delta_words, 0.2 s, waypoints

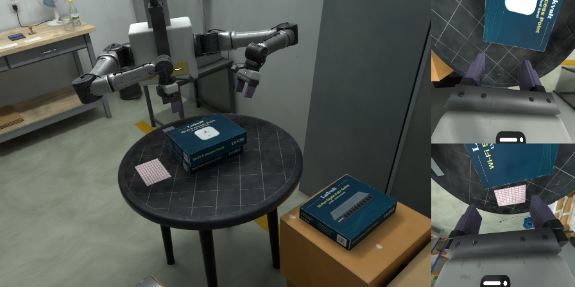R -252 710 1429, 2 100 -1, 48 -2 -88, 94. L 56 714 1503, -37 90 -22, -51 0 86, 64. Base. Camera 1724, -5 54 84, 100 9 0

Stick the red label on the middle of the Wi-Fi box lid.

R left 12 up 10 tipaway 0 L right 2 up 4 away 2 cw 1 open 30 B500500500
